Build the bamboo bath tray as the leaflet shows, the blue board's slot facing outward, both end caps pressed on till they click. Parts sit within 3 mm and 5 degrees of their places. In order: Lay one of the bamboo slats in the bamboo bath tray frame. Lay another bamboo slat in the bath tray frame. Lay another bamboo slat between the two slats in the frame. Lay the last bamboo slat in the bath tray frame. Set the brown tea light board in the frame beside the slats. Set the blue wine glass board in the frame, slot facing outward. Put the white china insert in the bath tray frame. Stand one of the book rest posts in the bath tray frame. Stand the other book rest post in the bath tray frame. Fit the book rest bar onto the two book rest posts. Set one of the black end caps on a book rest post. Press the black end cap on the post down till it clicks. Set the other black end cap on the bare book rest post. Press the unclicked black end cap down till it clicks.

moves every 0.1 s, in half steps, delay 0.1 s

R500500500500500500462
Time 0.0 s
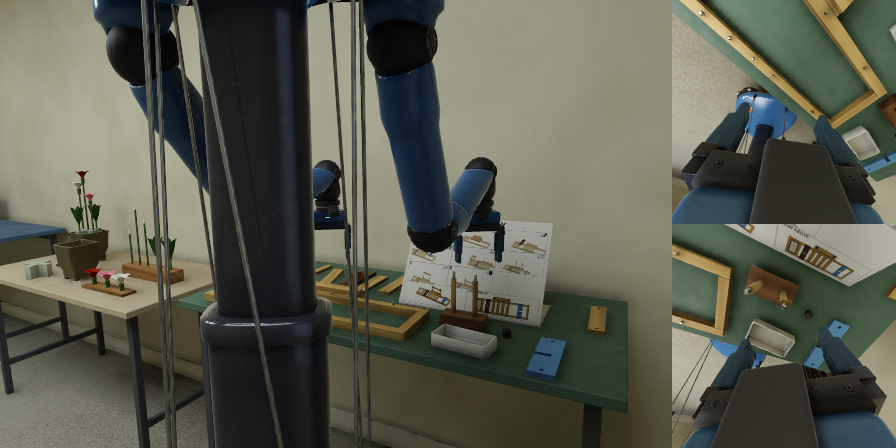C510 R592574548500600500600500501094e548539486 L494574568500600500600500501094e451528502

R512506497500504500500
R535514496500512500500
R556522493500520500500
R568530490500522500500
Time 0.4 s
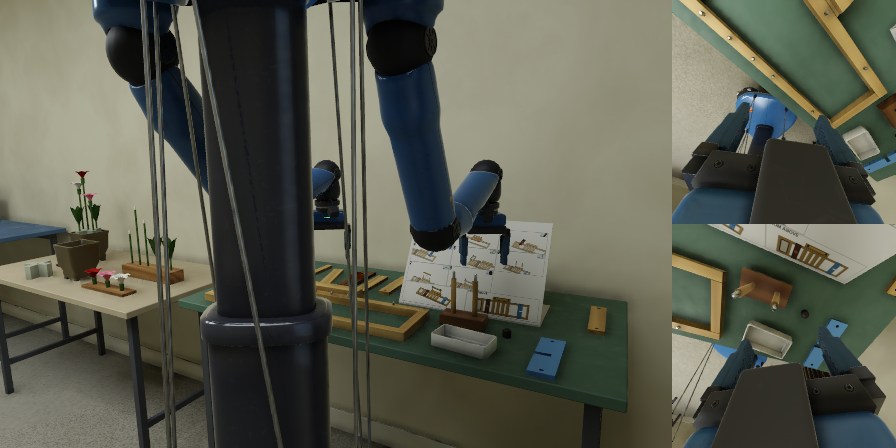C510 R597576548500600500600500495086e550539486 L494574568500600500600500501094e451528502

R570532489500522500500
R564530490502522499500
R553528492501518497500
R540524493501516497500
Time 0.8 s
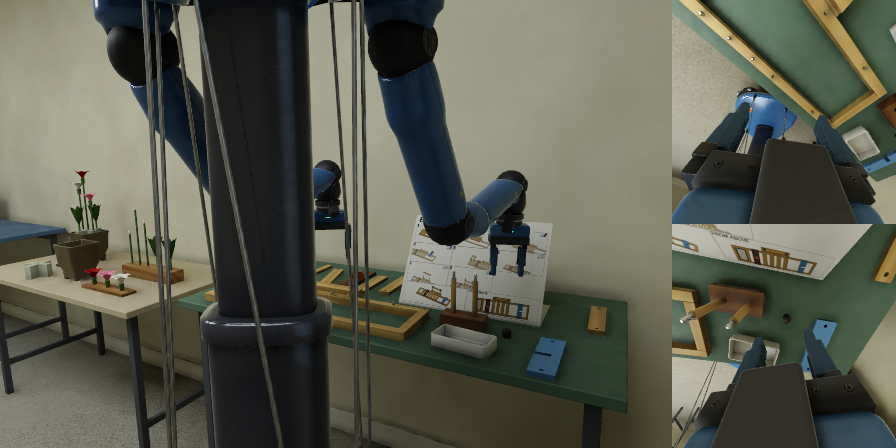C510 R611583546499600500598501478056e557536487 L494574568500600500600500501094e451528502

R523516496500510500500
R509506499500504500500
hold
hold
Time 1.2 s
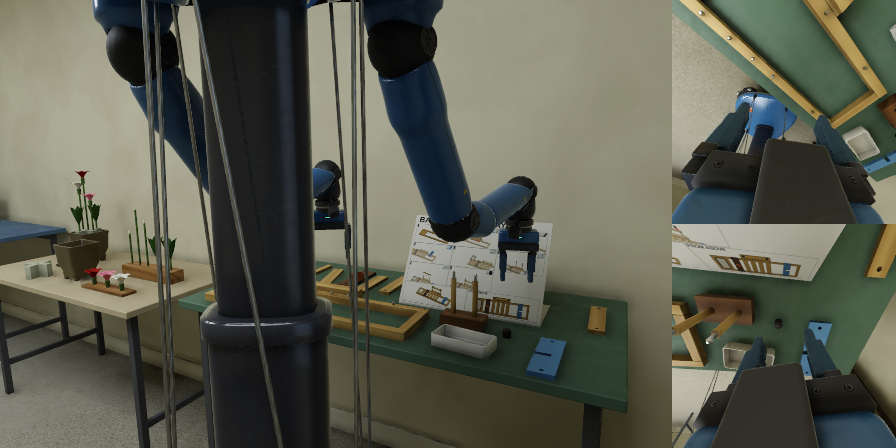C510 R616586545500600500596500472056e560535488 L494574568500600500600500501094e451528502

hold
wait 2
B503499498
B508496495
B513494491
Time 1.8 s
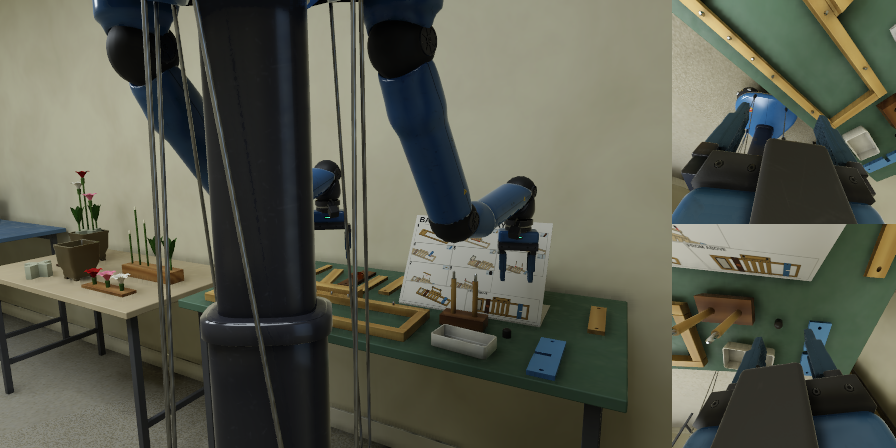C510 R616586545500600500596500472056e560535489 L494574568500600500600500501094e451528502

B517492488
B522490484
B525487482
B528486480
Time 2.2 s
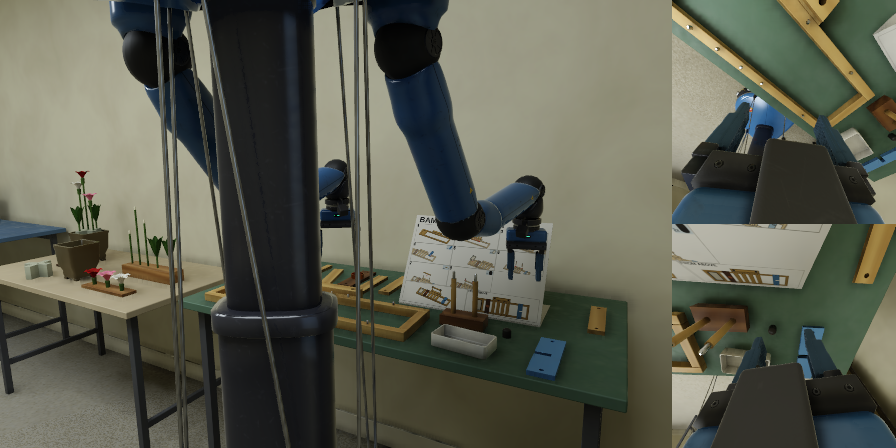C510 R625586547500600500595500468056e567535494 L504574576500600500600500496094e459528514

R502500499 B531485478
B533484476
B533484475
B534484475
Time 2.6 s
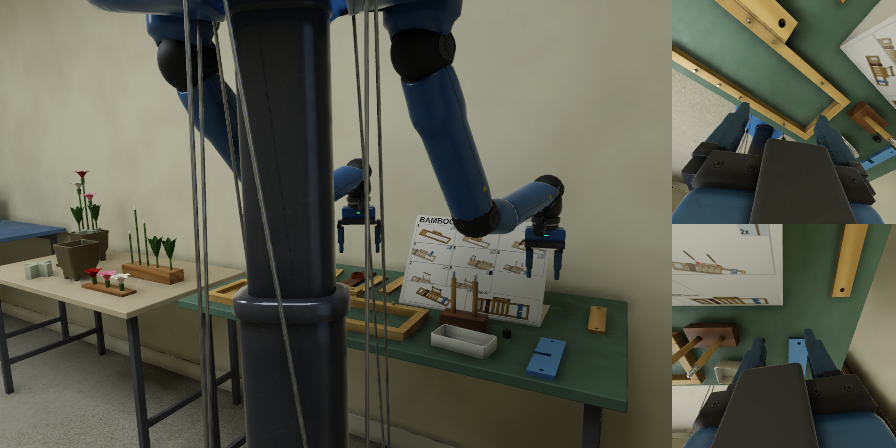C510 R637586550500600500593500462056e576535500 L518574586500600500600500490094e468528525

B534484476
B533484477
B530485478
B528486480
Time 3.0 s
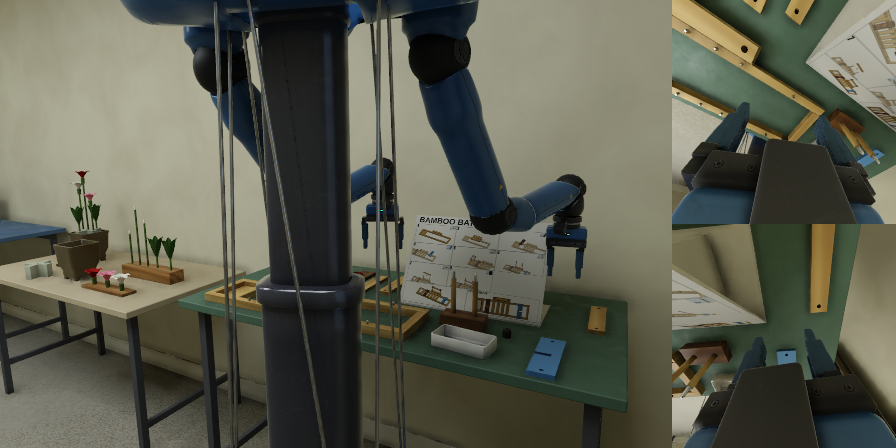C510 R652586553500600500589500455056e587535507 L536574597500600500599500483094e482528540

B525488482
B521490485
B516492488
B512494491
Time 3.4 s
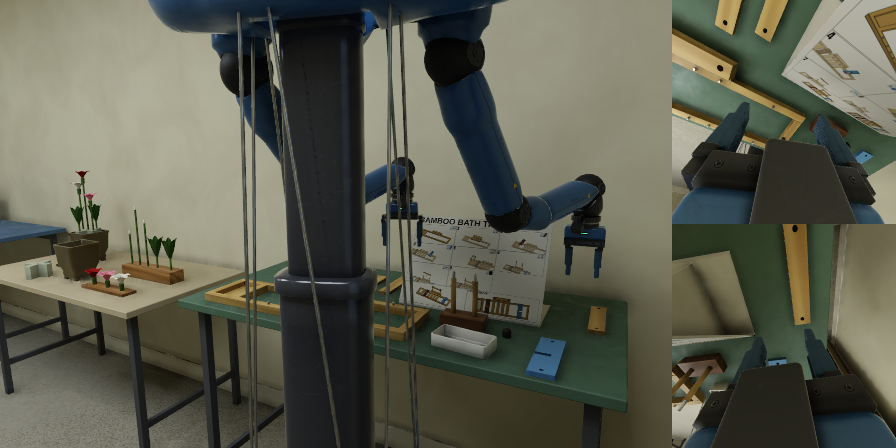C510 R664586554500600500587500450056e596535512 L551574605500600500597500477094e493528550

B507497495
hold
hold
hold
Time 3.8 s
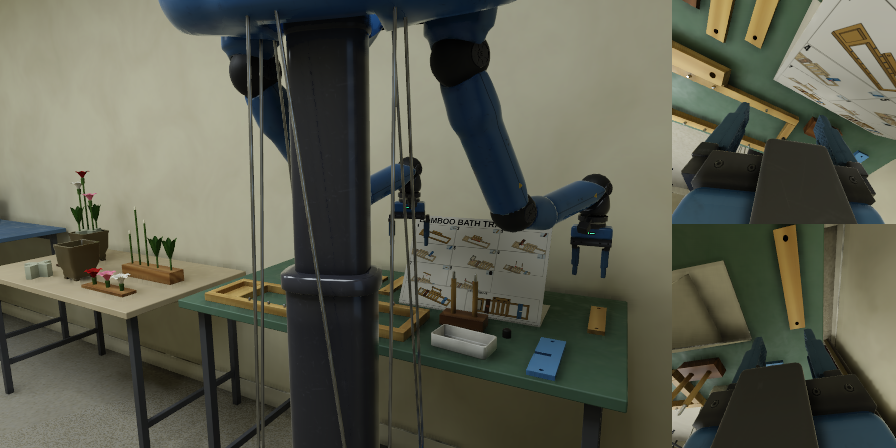C510 R668586554500600500586500449056e599535513 L556574607500600500597500476094e497528553

R499504499e500506500 L499506499e500506500
R501522501e500520500 L501520501e500520500
R501538501e500534500 L501536501e500534500
R501548501e500540500 L501546501e500540500
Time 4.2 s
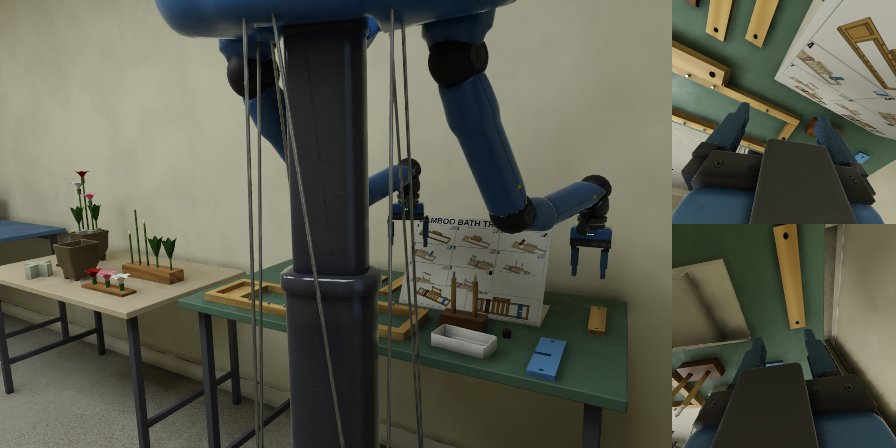C510 R667588554500600500586500449056e599537513 L555576606500600500597500476094e497530553

R500548500e500542500 L500548500e499542499
R499542499e500542500 L499544499e500542500
R499534499e500542500 L499536499e500542500
R500524500e500538500 L499524499e501538501
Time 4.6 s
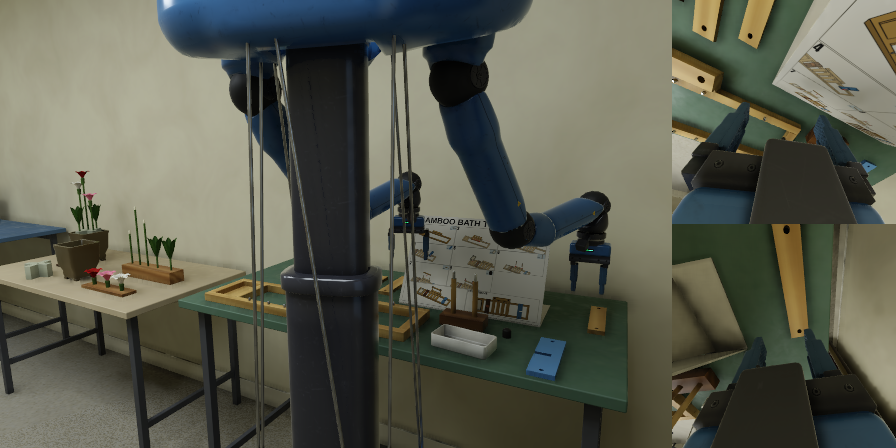C510 R668599554500600500586500449056e599546513 L555586607500600500597500476094e497539553

R500510500
hold
hold
hold
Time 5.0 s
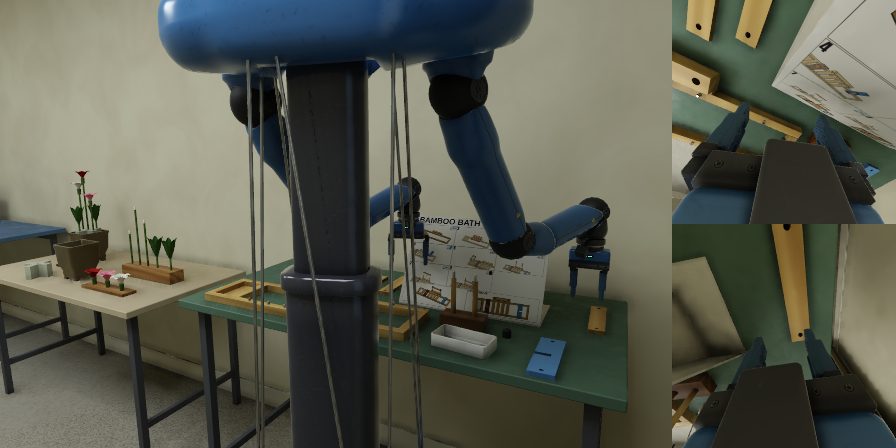C510 R668602554500600500586500449056e599551513 L555589607500600500597500476094e497544553

R517510509
R534520520
R545524526
R545524526
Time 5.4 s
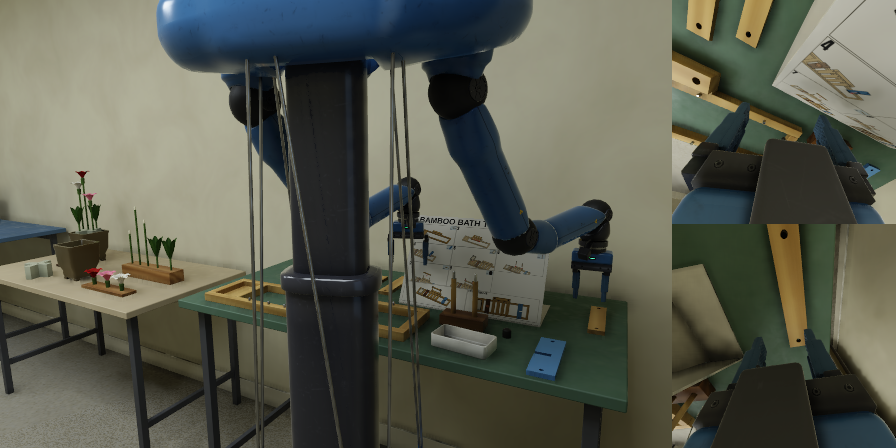C510 R671604556500600500586500449056e603548515 L555589606500600500597500476094e497544553

R538522521
R528518514
R514510506
R504502501
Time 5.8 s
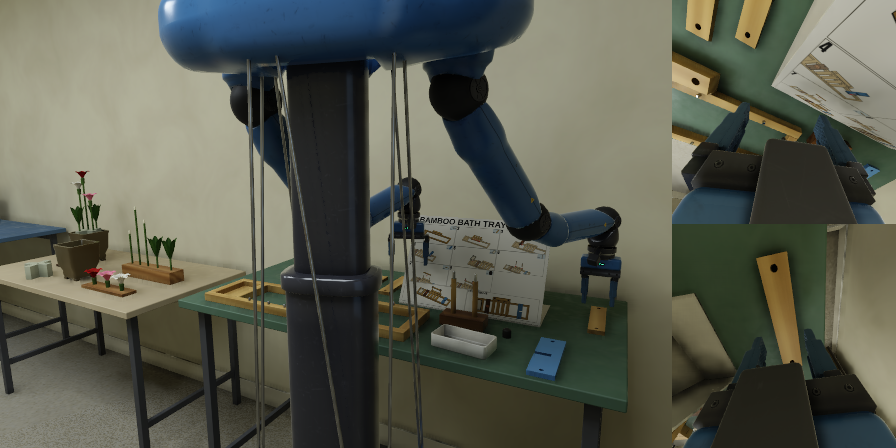C510 R680609560499600500586500449056e611541520 L555589607500600500597500476094e497544553

hold
L500500500
R499502501
R499520501
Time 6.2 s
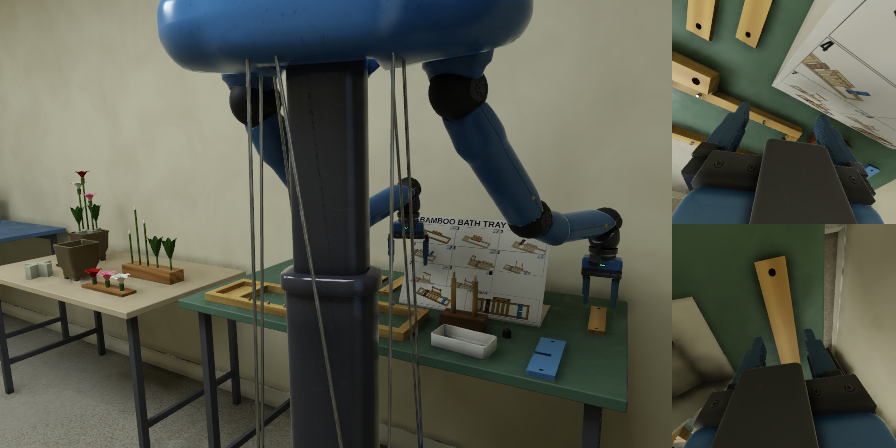C510 R680610561500600500586500449056e612540520 L555589606500600500597500476094e497544553

R500540500
R500544500
R500538500
R500530500
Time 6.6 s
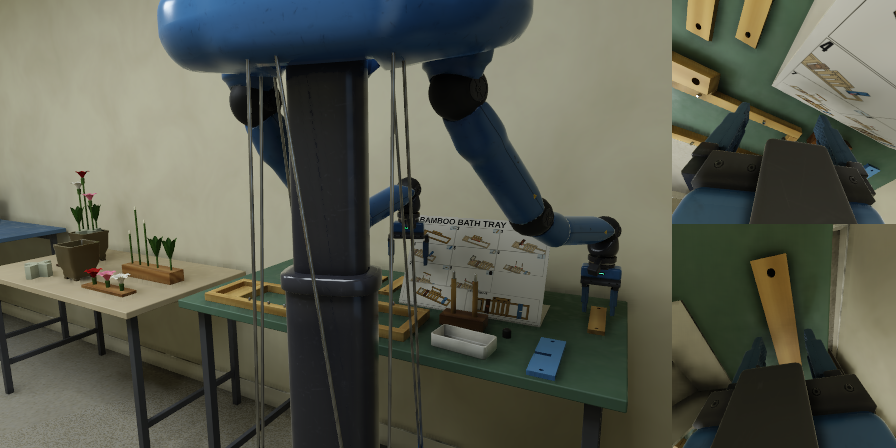C510 R680617561500600500586500449056e613539521 L555589607500600500597500476094e497544553

R500522500
R500512500
hold
hold
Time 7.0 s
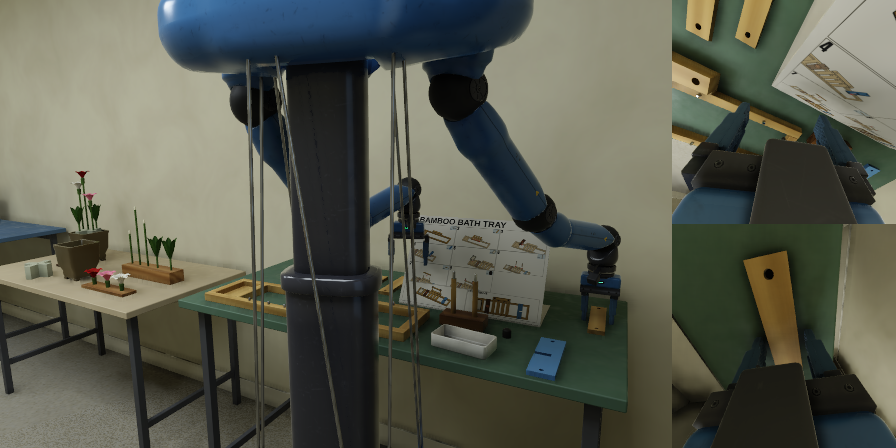C510 R680622561500600500586500449056e615537522 L555589607500600500597500476094e497544553

hold
R499498499501502499460
R499498499501502499460
R499500499500500500460
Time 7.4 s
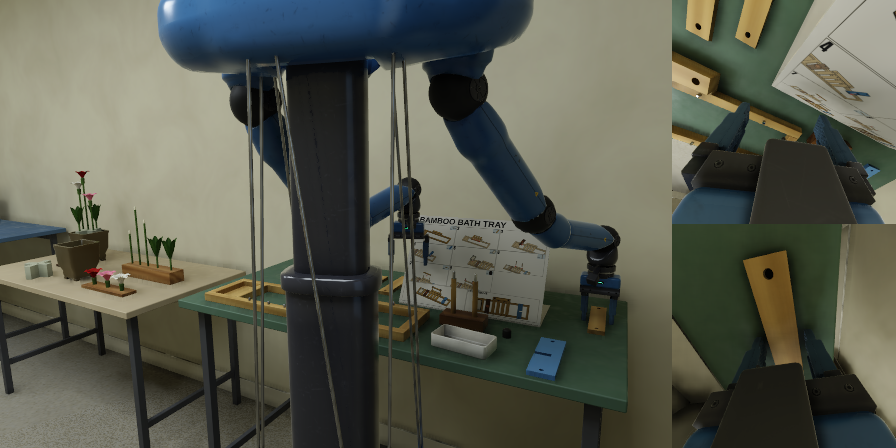C510 R680622561500600500586500448055e615538522 L555589607500600500597500476094e497544553

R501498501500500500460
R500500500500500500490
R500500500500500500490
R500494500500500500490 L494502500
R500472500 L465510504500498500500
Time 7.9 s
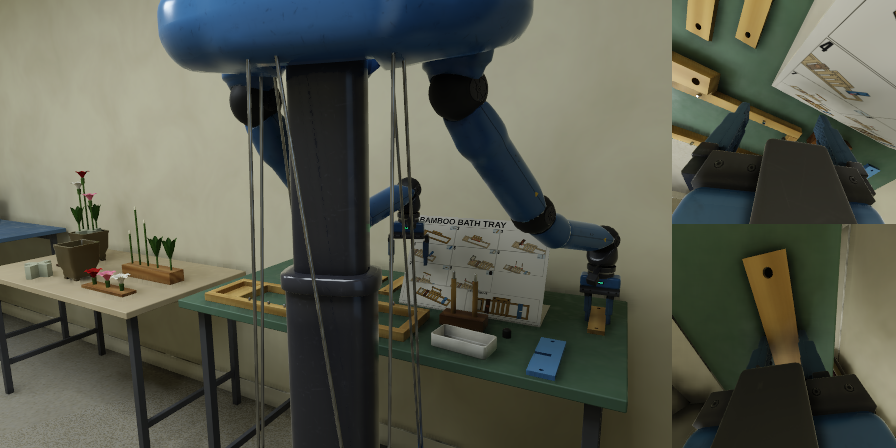C510 R680622561500600500586500448039e614538522 L555589607500600500597500476094e497544553

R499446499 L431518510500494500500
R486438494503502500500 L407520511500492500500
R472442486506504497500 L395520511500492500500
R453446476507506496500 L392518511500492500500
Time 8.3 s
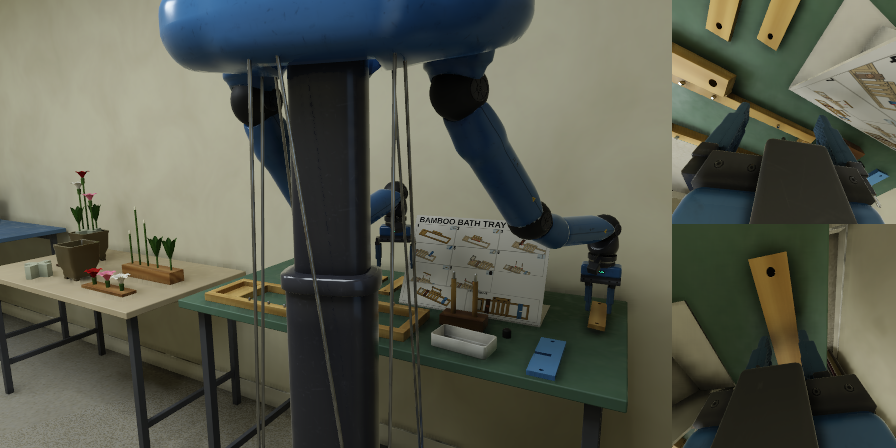C510 R679613561501600502585500448040e610542519 L542593608500600500598500479094e489549551

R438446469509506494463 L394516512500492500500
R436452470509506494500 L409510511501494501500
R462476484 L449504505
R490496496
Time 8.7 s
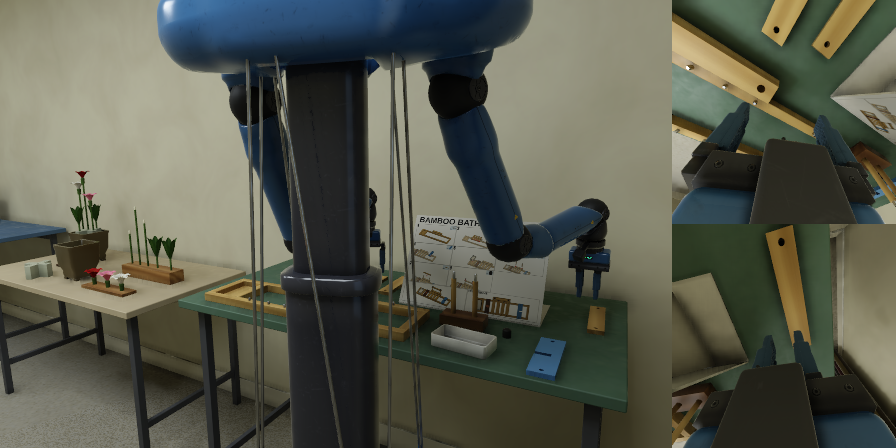C510 R667601555506600508583499444021e596553510 L520596611501600500599499485094e476555546

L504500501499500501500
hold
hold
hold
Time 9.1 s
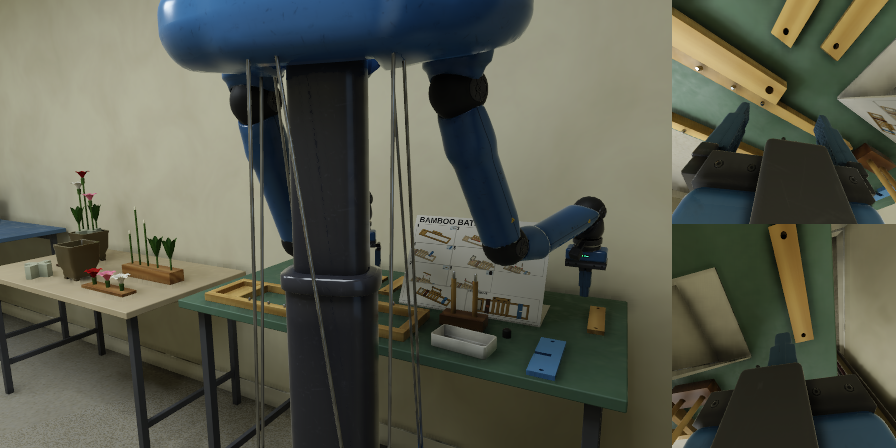C510 R666600554506600508583500444000e595554510 L518596611500600500599500485094e476555546

hold
R517510509497498503540
R538524519493494504540
R549530524493494504540
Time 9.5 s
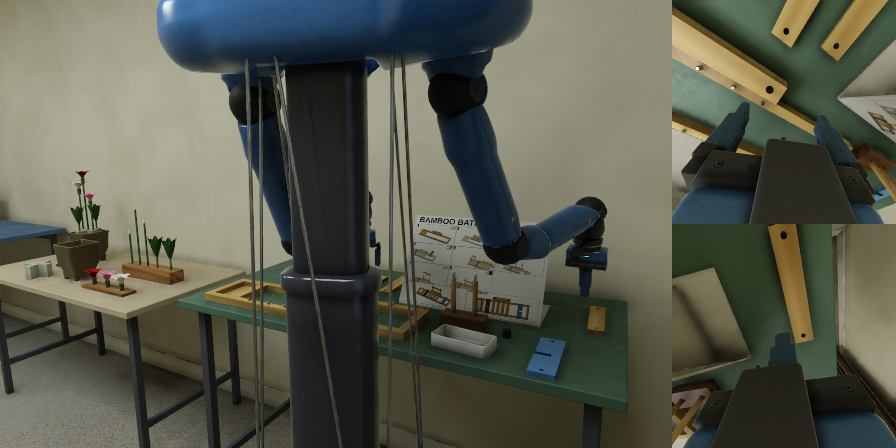C510 R667601555505600507583500444000e596552511 L518596611500600500599500485094e476555546

R549530527493494504540
R541526521493494504540
R528522514494496503540
R516512507
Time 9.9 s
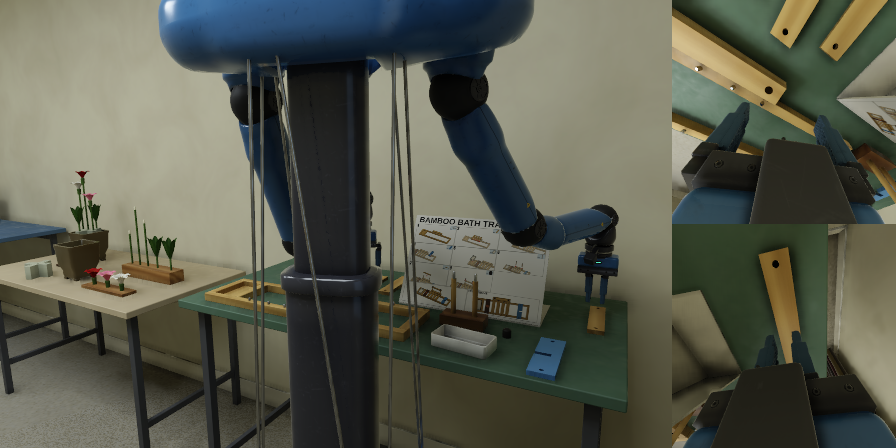C510 R678608560500600501586500448030e609543519 L519596612500600500599500485094e476555546

hold
hold
hold
R499522499
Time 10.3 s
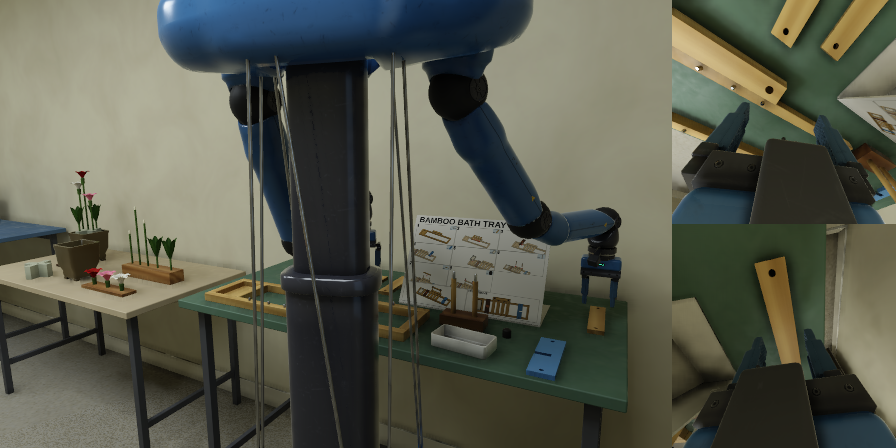C510 R680609561500600500586500449056e612541520 L518596611500600500599500485094e476555546

R499542499499498501500
R499546499
R500538500
R500530500
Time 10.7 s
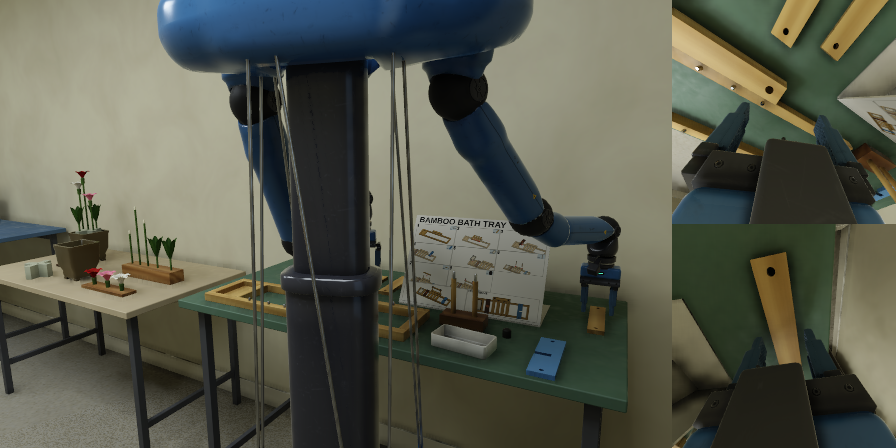C510 R680617561499600500586500450056e613539521 L518596611500600500599500485094e476555546

R500522500
R500512500
hold
hold
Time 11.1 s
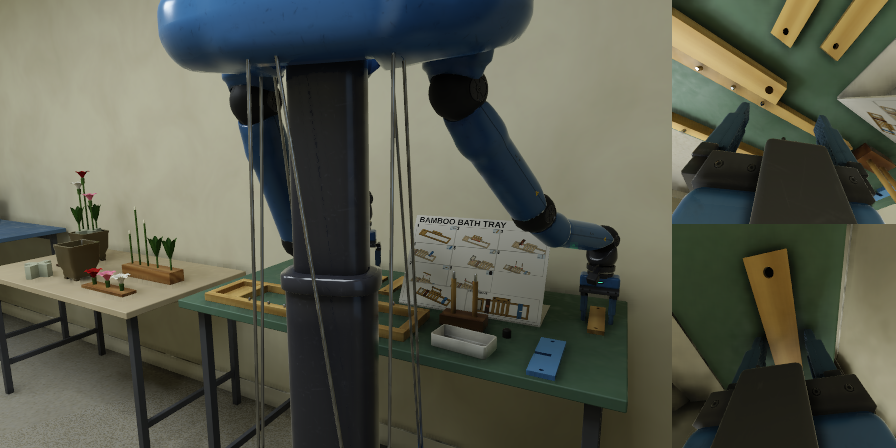C510 R680622561499600500586500450056e615537522 L518596611500600500599500485094e476555546

R499498499501500499460
R499498499500500500460
R500500500500500500460
R501498501
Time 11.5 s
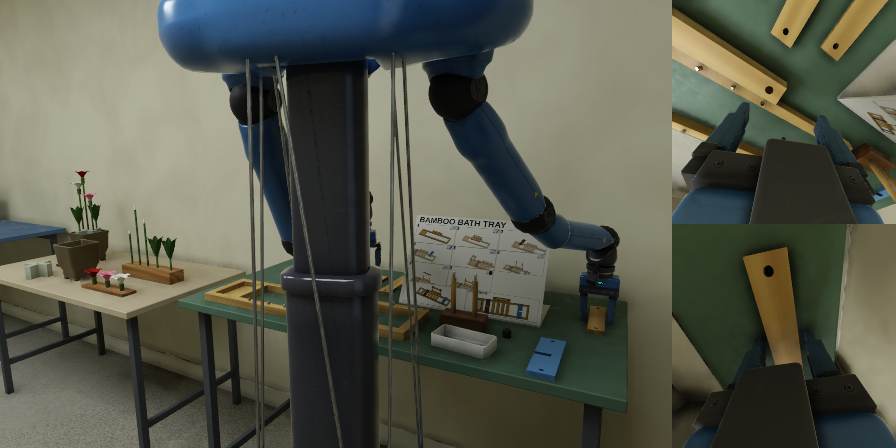C510 R679622561500600500586500450056e614538522 L518596611500600500599500485094e476555546

hold
R500500500500500500460
R500500500500500500490
R500500500500500500490
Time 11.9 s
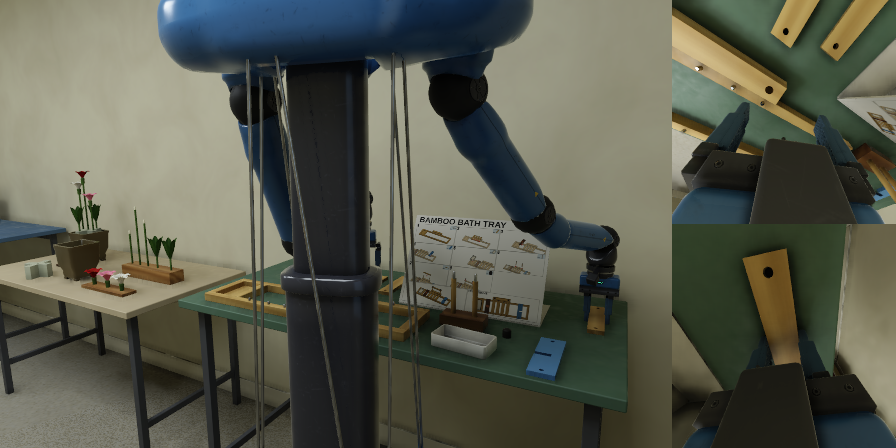C510 R680622561500600500586500450039e614538522 L518596611500600500599500485094e476555546

R500494500500500500490
R500472500
R499448499
R487438493503502500500
